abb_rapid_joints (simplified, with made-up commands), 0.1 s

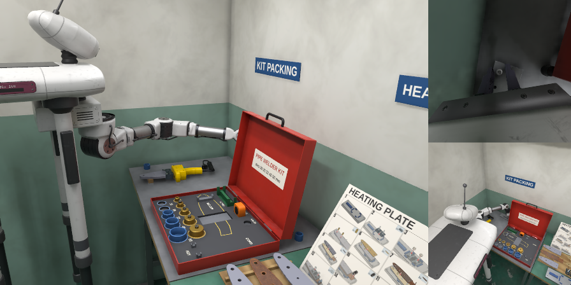R joints -31 88 94 70 75 66 43, 892 -133 38, 11 -41 -91, -98 -22 -2, 24. Torso joints 586. Base. Camera -6 -1250 676, 49 82 -30, 86 -51 1
MoveAbsJ [-31.1,87.7,94.0,69.9,74.9,65.7,42.6], v10, fine, tool0;
g_MoveTo 24.3;
Set_torso [585.9];
Set_base [0.0,0.0,0.0];

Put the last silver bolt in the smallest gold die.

g_MoveTo 0.3;
